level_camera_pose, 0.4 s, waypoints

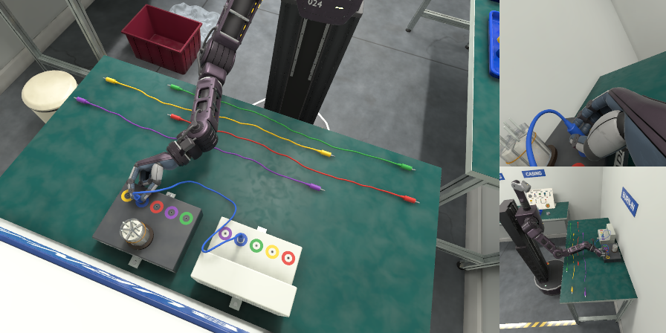R -215 637 232, -22 27 -94, -97 -1 23, 7, tips 14 31 103, 20 50 105, 5 50 104, -9 36 47, -18 35 43. Base. Camera 713, 5 90 44, 100 -6 0
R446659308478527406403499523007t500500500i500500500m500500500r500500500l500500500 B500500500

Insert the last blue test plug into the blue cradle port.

R446661308478536409403500523000t501518492i498490497m500489495r500499500l501499501
